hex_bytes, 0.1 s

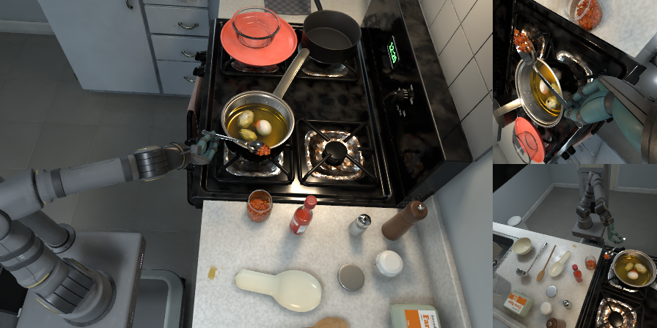R -45 765 514, 41 6 91, 31 93 -21, 0, tips 13 34 104, 20 46 106, 6 45 105. Camera 1833, 5 87 49, 100 -5 0

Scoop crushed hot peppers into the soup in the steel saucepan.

7B57D18B68147CA807FFF800800800800800800800800800
